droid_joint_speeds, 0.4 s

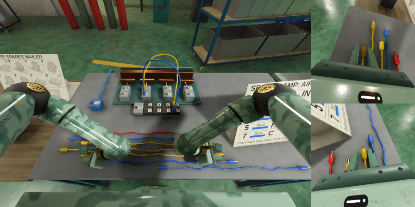R joints 79 19 -134 110 119 -133 67, 278 -278 15, 0 -82 -58, -100 1 -1, 27. L joints 80 22 -137 115 115 -132 67, 267 304 20, 2 82 -58, 100 -2 0, 22. Torso joints 394. Base. Head 0 52. Camera 123 0 574, 62 0 -78, 0 -100 0

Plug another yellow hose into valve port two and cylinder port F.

[0.01, 0.01, 0.00, 0.02, -0.02, 0.01, 0.02, 0.75, -0.03, 0.00, 0.00, -0.04, -0.04, 0.01, -0.02, 0.80, 0.000, 0.000, 0.000, 0.000, 0.00, 0.00]
